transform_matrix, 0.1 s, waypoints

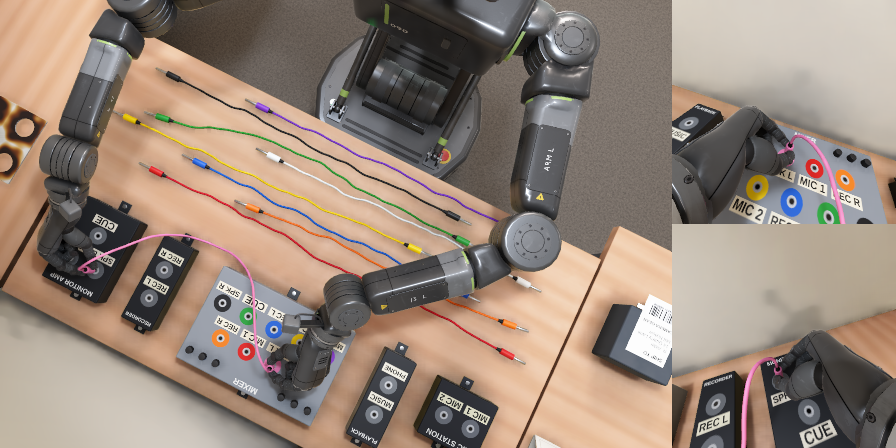R 757 -366 86, 37 55 -75, 82 -57 -1, 1, tips 16 35 124, 16 58 125, 7 45 65, -10 42 58, -22 41 52. L 763 31 89, 39 -57 -72, -82 -57 1, 1, tips 16 -36 124, 16 -58 125, 7 -45 65, -10 -42 57, -21 -41 52. Base. Camera 584 55 1150, -10 -4 -99, -45 89 1
right matrix: 0.437 0.819 0.372 0.757 0.610 -0.574 0.546 -0.366 0.661 -0.012 -0.751 0.086; gripper: 0.001; thumb: 0.016 0.035 0.124; index: 0.016 0.058 0.125; middle: 0.007 0.045 0.065; ring: -0.010 0.042 0.058; little: -0.022 0.041 0.052
left matrix: 0.421 -0.820 0.389 0.763 -0.586 -0.573 -0.573 0.031 0.692 0.013 -0.722 0.089; gripper: 0.001; thumb: 0.016 -0.036 0.124; index: 0.016 -0.058 0.125; middle: 0.007 -0.045 0.065; ring: -0.010 -0.042 0.057; little: -0.021 -0.041 0.052
base: 0.000 0.000 0.000

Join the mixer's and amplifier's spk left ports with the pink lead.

right matrix: 0.437 0.819 0.372 0.758 0.615 -0.574 0.541 -0.365 0.657 -0.008 -0.754 0.064; gripper: 0.000; thumb: 0.017 0.052 0.118; index: 0.018 0.042 0.119; middle: 0.007 0.045 0.063; ring: -0.010 0.043 0.056; little: -0.021 0.041 0.052
left matrix: 0.431 -0.817 0.382 0.764 -0.599 -0.576 -0.556 0.030 0.675 0.011 -0.738 0.066; gripper: 0.000; thumb: 0.018 -0.054 0.117; index: 0.019 -0.039 0.118; middle: 0.007 -0.045 0.063; ring: -0.010 -0.043 0.056
